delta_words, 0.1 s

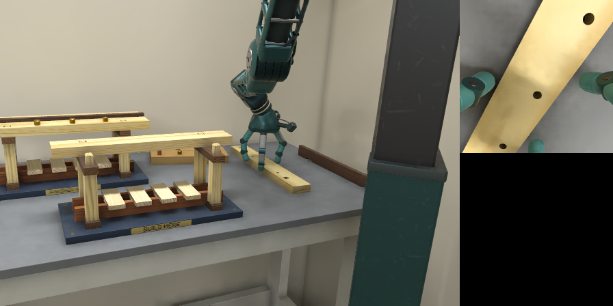R 114 395 1262, 0 100 0, -91 0 -41, 92, tips 0 -54 153, 47 27 152, -47 27 152. Base. Camera 425, 1 28 96, 100 -5 0

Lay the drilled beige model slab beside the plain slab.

R down 6 tipaway 0 close 16t500510500i491495500m509495500 B500500500
